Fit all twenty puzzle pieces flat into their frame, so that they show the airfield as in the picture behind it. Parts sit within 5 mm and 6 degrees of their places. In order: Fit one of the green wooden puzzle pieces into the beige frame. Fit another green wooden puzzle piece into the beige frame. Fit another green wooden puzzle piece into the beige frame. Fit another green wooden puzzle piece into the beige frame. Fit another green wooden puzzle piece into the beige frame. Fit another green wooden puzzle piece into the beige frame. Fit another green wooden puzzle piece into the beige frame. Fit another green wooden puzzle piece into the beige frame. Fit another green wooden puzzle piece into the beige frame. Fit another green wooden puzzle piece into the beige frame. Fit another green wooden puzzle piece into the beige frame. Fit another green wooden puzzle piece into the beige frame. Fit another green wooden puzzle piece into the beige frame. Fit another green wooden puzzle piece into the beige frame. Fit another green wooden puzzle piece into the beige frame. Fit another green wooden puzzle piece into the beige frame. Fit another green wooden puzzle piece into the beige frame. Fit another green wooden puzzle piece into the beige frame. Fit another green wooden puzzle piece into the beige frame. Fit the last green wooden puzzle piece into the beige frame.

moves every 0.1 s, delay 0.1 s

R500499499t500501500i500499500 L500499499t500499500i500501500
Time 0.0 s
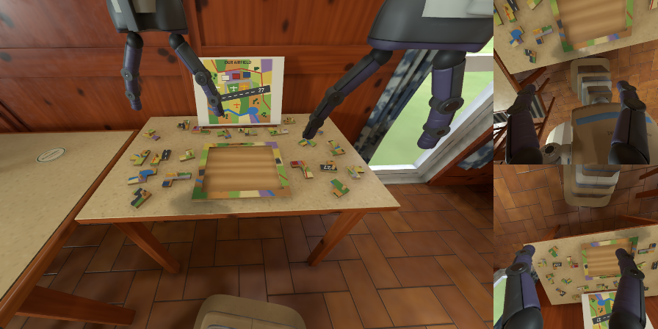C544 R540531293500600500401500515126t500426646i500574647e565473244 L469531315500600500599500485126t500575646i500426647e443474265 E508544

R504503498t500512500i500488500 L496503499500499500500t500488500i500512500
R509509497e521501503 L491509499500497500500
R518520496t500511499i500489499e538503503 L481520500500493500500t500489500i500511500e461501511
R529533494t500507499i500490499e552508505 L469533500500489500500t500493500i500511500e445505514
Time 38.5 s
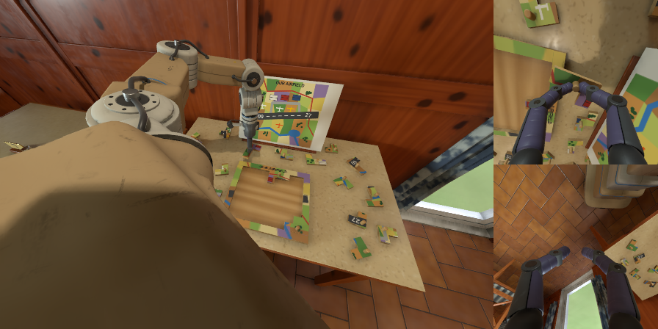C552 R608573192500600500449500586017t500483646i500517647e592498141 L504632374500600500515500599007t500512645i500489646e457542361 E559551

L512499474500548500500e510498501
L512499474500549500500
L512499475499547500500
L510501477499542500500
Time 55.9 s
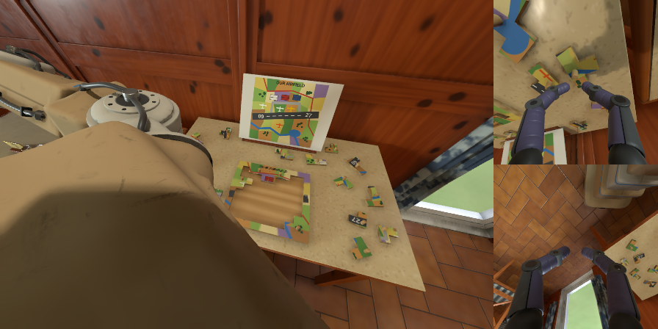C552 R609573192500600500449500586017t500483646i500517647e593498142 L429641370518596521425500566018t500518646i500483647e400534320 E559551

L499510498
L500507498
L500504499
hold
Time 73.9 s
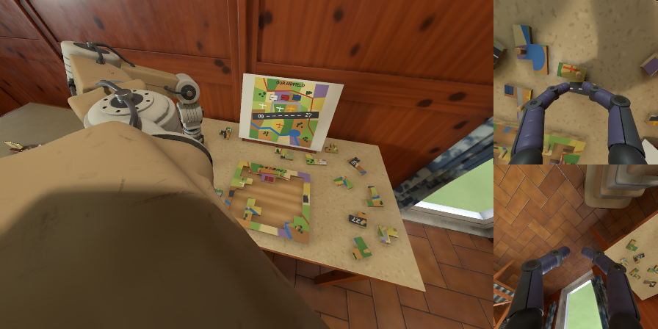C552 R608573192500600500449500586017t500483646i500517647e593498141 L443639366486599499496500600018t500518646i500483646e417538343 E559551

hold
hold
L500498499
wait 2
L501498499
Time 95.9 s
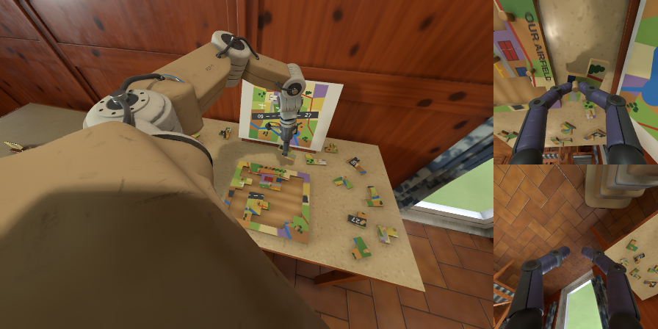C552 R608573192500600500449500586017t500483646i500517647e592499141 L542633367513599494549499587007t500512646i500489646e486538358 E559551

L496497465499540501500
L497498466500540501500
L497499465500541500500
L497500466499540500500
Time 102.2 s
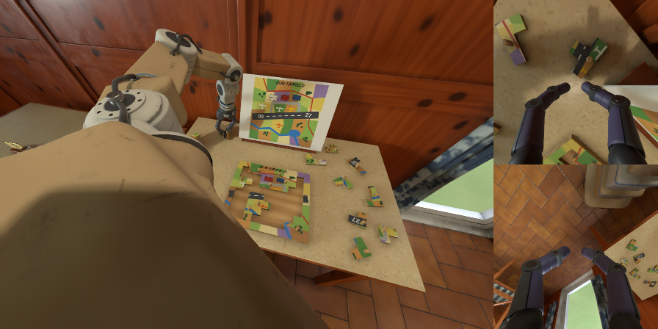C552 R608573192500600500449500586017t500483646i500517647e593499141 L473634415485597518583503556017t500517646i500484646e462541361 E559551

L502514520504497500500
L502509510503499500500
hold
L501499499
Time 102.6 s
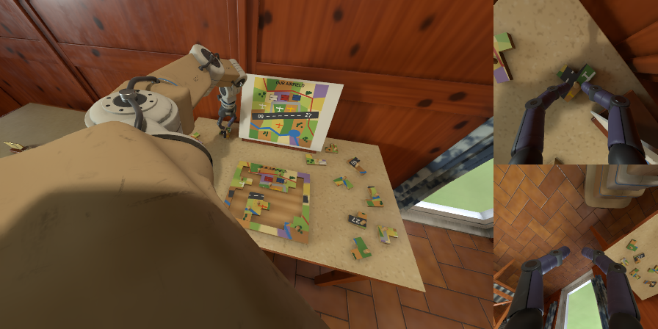C552 R608573192500600500449500586017t500483646i500517647e592499141 L473639423483596521580501560017t500517646i500484646e470547360 E559551

hold
L501500498
L501505497
L501510496
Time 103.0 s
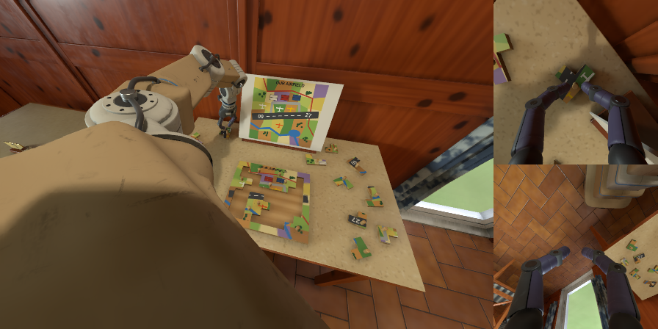C552 R608573192500600500449500586017t500483646i500517647e593499141 L473640423483596522580500560017t500517646i500484646e470548360 E559551

L500511496
L500510497
L500507498
L500503498
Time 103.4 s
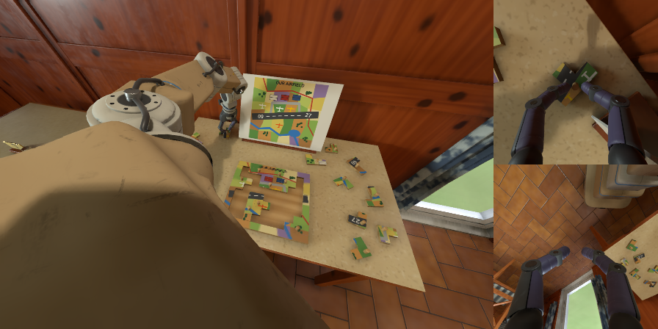C552 R608573192500600500449500586017t500483646i500517647e593499141 L474645422483596522580500560017t500517646i500484646e472552359 E559551

L500500498
L499499498
hold
hold
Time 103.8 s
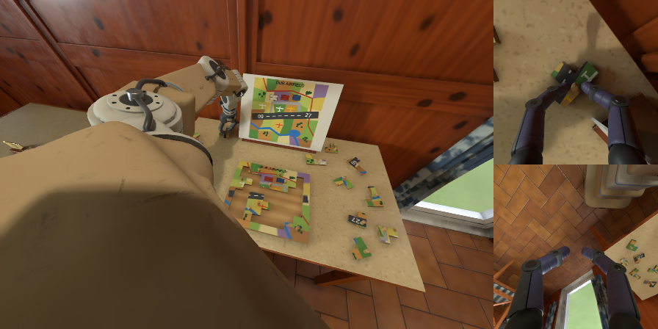C552 R608573192500600500449500586017t500483646i500517647e593499141 L474646422484596522580500560017t500517646i500484646e473552359 E559551

hold
hold
L500497497
hold
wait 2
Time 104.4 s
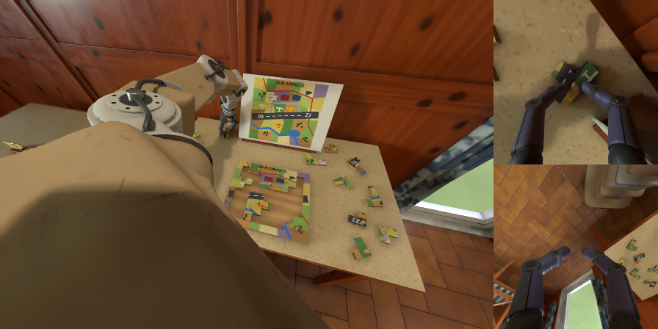C552 R608573192500600500449500586017t500483646i500517647e593499141 L474646422484596522580500560016t500517646i500484646e472552359 E559551

Lt500496500i500505500
hold
Lt500496500
Lt500496500i500505500
Lt500499500i500502500
Lt500496498i500507497
Lt500492496i500513494
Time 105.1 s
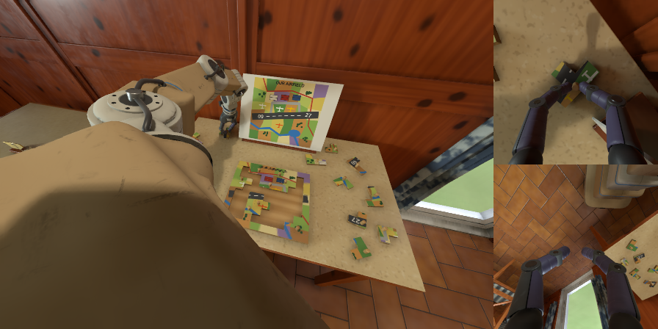C552 R608573192500600500449500586017t500483646i500517647e593499141 L474646422484596522580500560008t500513646i500488647e472552359 E559551

Lt500490495i500516492
L500491498i500515493
L500480498t500490496
L501472494500498500500
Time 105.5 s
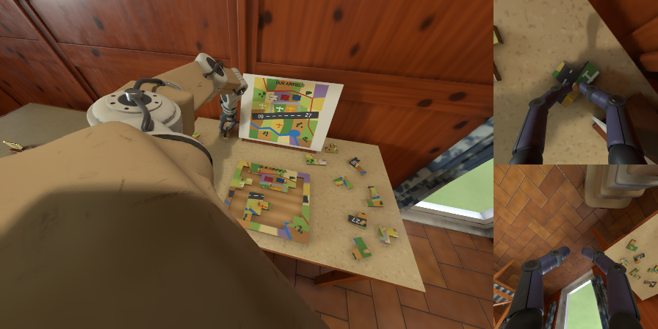C552 R608573192500600500449500586017t500483646i500517647e592499141 L474643422484596522580500560007t500512645i500489646e470549360 E559551

L502472487500495500500
L506478474500490500500
L512485459499484500500
L516490449499479500500
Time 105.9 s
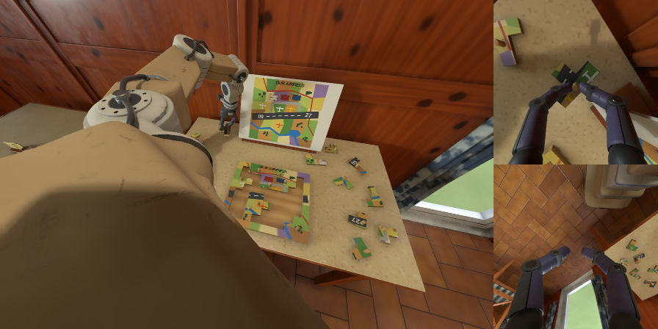C552 R608573192500600500449500586017t500483646i500517647e593499141 L477634411481596520571499571007t500512645i500489646e461540361 E559551

L518494446499477500500
L521496445499477500500
L522498444499476501500e516497501
L523499446499476501500e524492501
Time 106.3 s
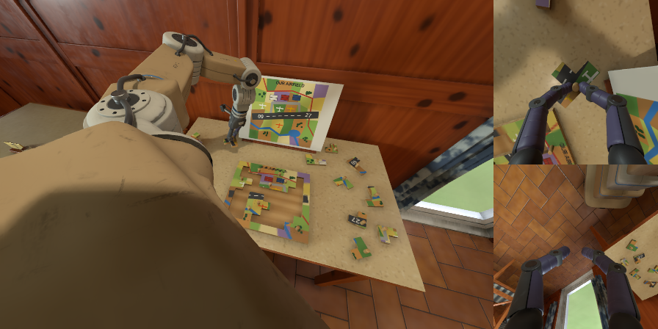C552 R608573192500600500449500586017t500483646i500517647e593499141 L486632389476596513543499590007t500512645i500489646e461539361 E559551

L525499447499476500500e528490501
L526499447499476500500e531491500
L527499448498476500500e532494499
L529499448498475500500e534495496
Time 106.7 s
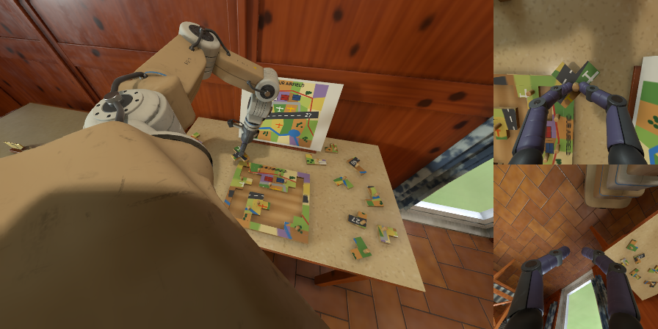C552 R608573192500600500449500586017t500483646i500517647e592498141 L497632366473596504509499600007t500512645i500489646e472535361 E559551

Re501499501 L531499449498475500500e535498494
L532500451499476500500e534502493
Re500501503 L532501451499476500500e535501491
L531501455498478500500e532502490
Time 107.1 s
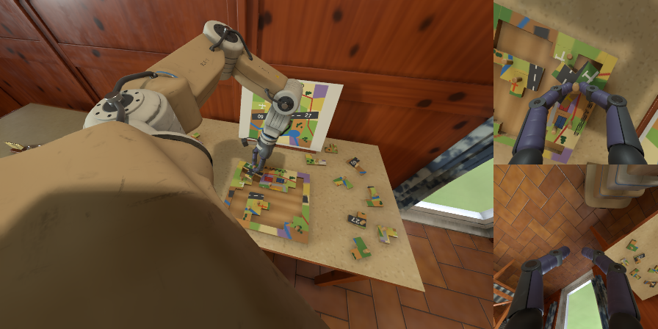C552 R608573192500600500449500586017t500483646i500517647e592498141 L511632345474596494473499596007t500512645i500489646e487534358 E559551

L529502461498480500500e528505490
L524506469499484500500
L515510480499489500500
L508513488499494499500
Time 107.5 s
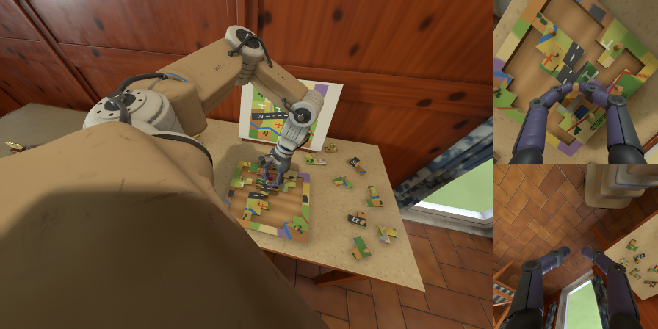C552 R608573192500600500449500586017t500483646i500517647e592498141 L521635332476596487451500587007t500512645i500489646e496537355 E559551

L502515495
L499511499
L499504500
hold
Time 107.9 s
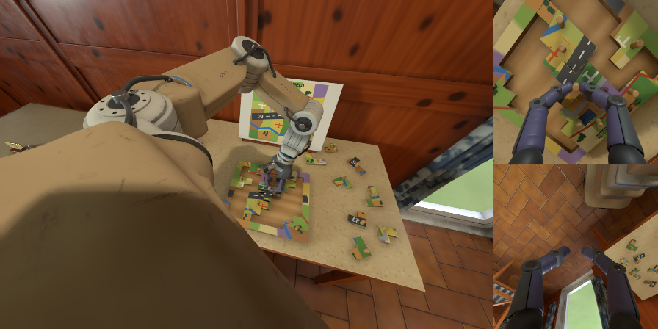C552 R608573192500600500449500586017t500483646i500517647e592498141 L522640331477596486450500587007t500512645i500489646e497541354 E559551

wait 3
L499499500
L498500501
hold
L499499500
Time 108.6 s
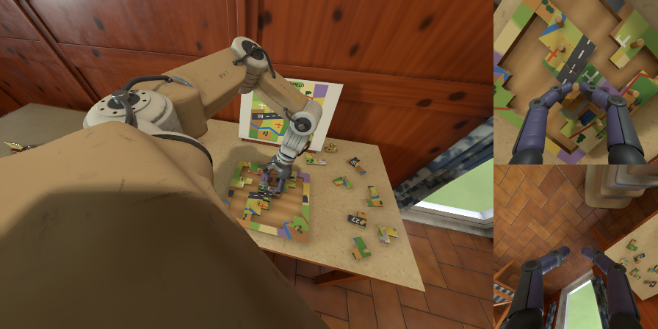C552 R608573192500600500449500586017t500483646i500517647e592498141 L522640331477596486450500587007t500512645i500489646e497541354 E559551

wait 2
L499501499500499501500
L500503499499499501500
L500503499
L499502499
